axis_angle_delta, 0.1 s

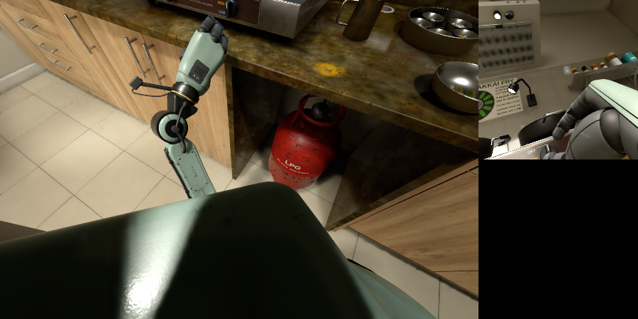R 89 595 907, 28 96 2, 64 -20 74, 10, tips 19 35 149, 21 77 150, 8 52 89, -13 48 79. Base. Head 76 58. Camera 47 67 1129, 13 51 -85, 97 -24 0

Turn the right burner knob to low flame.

position: 1.2 1.3 0.8; rotation: 0.34 0.75 -0.57 16.5; gripper: 1.0; thumb: 0.0 0.0 0.0; index: 0.0 0.0 0.0; middle: 0.0 0.0 0.0; ring: 0.0 0.0 0.0
base: 0.0 0.0 0.0
